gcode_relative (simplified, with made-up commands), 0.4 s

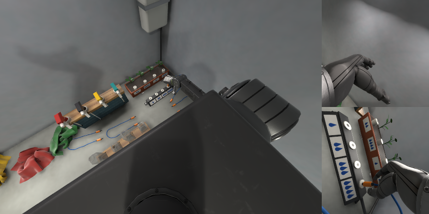R 497 -373 82, 22 -36 -91, 88 48 2, 14, tips 12 21 105, 13 58 105, 6 36 62, -8 33 55, -18 33 50. L 434 281 710, 77 -56 -31, -60 -80 -3, 81, tips 13 10 103, 18 -89 104, 3 -89 105, -11 -90 102, -24 -88 86. Base. Head -34 66. Camera 101 -33 783, 34 -23 -91, -56 -83 0

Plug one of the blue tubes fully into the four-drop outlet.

T1 G91 G1 X0.7 Y-1.6 Z2.8 A10.9 B6.9 C0.5 S14.4
T2 G91 G1 X0.1 Y-0.4 Z0.1
